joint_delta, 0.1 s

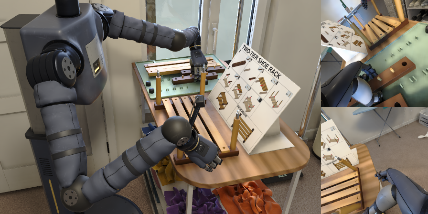R joints 18 34 -1 115 63 -93 59, 481 -202 164, -19 73 -65, 89 -15 -43, 96, tips 15 -12 123, 21 106 124, 4 106 125, -13 107 122, -28 104 102. L joints 69 15 100 62 -55 -109 -147, 452 522 26, -1 -1 -100, -38 92 0, 42, tips 15 -19 124, 24 -75 126, 7 -75 125, -10 -40 66, -21 -40 59. Torso joints 768. Base. Camera 459 -968 806, -10 83 -55, 99 12 -1

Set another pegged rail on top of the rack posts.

Rt500500500 L500500500501500500499491t500495500i500505500m500505500r500500500l500500500 B500500500
